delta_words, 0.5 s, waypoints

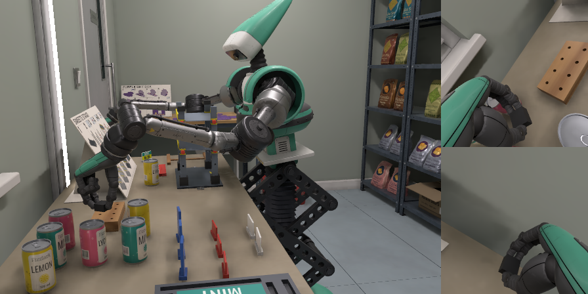R -553 336 1684, -10 98 -14, -98 -13 -15, 21, tips 16 29 124, 24 65 125, 6 65 125, -9 41 57, -21 40 52. L -281 304 857, 0 100 1, 94 0 -34, 22, tips 15 -28 124, 23 -65 125, 7 -65 125, -10 -41 58, -21 -40 52. Base. Camera 1229, 0 20 98, 100 2 0

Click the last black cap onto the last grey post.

R right 29 up 55 near 16 tipnear 2 cw 2 tipleft 1 close 15t502520493i498489496m499491497r499503498l500502498 L left 1 up 75 away 61 tipaway 2 ccw 1 tipleft 1 close 15t502480493i499511497m499509496r500497498l500500500
